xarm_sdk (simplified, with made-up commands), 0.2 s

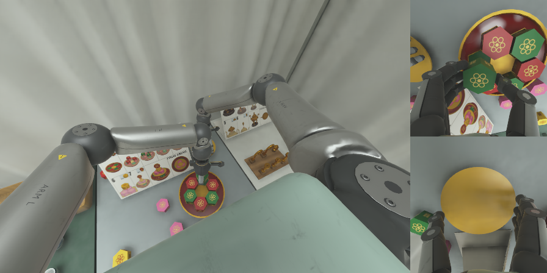R 579 -238 68, 1 1 -100, -100 0 -1, 126, tips 0 -76 145, 23 74 147, 0 73 146, -23 74 147. L 375 -136 129, 1 0 -100, -87 50 -1, 52, tips 0 36 145, 23 -28 146, 0 -33 147, -23 -29 147. Base. Camera 124 -34 787, 56 -26 -79, -42 -91 0
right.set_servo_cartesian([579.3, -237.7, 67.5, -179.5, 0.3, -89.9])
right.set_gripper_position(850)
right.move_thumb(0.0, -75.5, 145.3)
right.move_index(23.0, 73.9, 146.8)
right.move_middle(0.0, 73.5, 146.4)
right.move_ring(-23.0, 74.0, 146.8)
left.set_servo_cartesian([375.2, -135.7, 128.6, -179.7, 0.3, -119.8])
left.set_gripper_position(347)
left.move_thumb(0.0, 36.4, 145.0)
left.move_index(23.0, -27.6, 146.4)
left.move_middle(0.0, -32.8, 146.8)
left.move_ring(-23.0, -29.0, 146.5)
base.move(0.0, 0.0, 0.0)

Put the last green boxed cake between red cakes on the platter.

right.set_servo_cartesian([579.3, -237.7, 67.6, -179.5, 0.3, -89.9])
right.move_thumb(0.0, -75.4, 145.4)
right.move_index(23.0, 73.5, 147.0)
right.move_middle(0.0, 73.8, 146.3)
right.move_ring(-23.0, 73.6, 147.0)
left.set_servo_cartesian([374.0, -136.8, 128.7, -179.8, 0.3, -119.3])
left.set_gripper_position(246)
left.move_thumb(0.0, 27.8, 143.9)
left.move_index(23.0, -25.5, 146.1)
left.move_middle(0.0, -25.1, 145.7)
left.move_ring(-23.0, -25.0, 146.3)
